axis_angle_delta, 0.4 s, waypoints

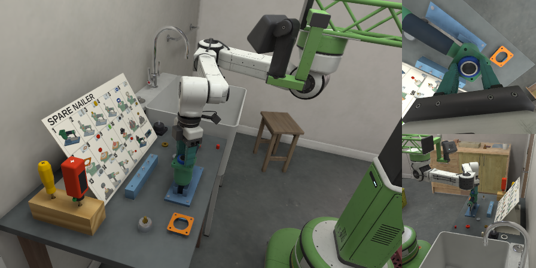R 651 270 165, 1 2 -100, -75 66 1, 45. Base. Camera 465 900 657, 19 -83 -52, -95 -29 11

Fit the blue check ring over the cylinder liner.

position: 0.0 0.0 0.2; rotation: -0.85 0.52 -0.01 4.2; gripper: 3.4
base: 0.0 0.0 0.0
